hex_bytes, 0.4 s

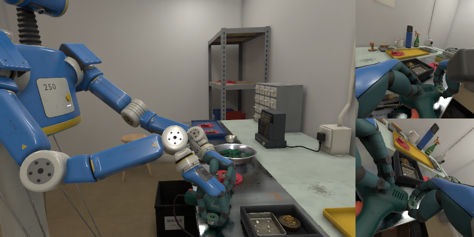R 76 371 526, 2 100 -4, 76 -4 -65, 21, tips 9 29 123, 24 65 125, 6 65 124. L 114 342 607, -22 64 -74, -94 8 34, 0, tips 15 -40 124, 21 -51 125, 5 -46 123. Base. Camera 582, -1 20 98, 100 4 0

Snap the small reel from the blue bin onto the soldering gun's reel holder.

8067F38A0800800800F2C8058147EC7F97F37F97FE7E57F77D87F481E800800800FFF800800800800800800800800800800800800
